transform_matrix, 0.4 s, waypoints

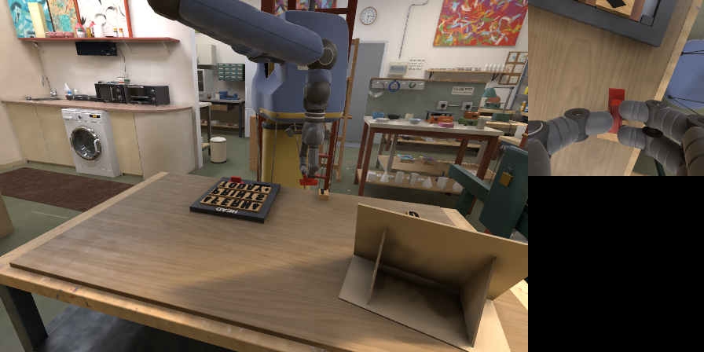R 595 -185 972, 0 0 -100, -97 25 0, 5, tips 0 -15 159, 15 12 160, -15 12 160. Base. Camera 1318 -522 1266, -90 23 -36, 24 97 3
matrix: -0.247 -0.969 0.004 0.595 -0.969 0.247 0.002 -0.185 -0.002 -0.003 -1.000 0.972; gripper: 0.005; thumb: 0.000 -0.015 0.159; index: 0.015 0.012 0.160; middle: -0.015 0.012 0.160
base: 0.000 0.000 0.000

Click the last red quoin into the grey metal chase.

matrix: -0.402 -0.916 -0.001 0.540 -0.916 0.402 0.000 -0.283 0.000 0.001 -1.000 0.971; gripper: 0.000; thumb: 0.000 -0.006 0.153; index: 0.015 0.005 0.156; middle: -0.015 0.006 0.157
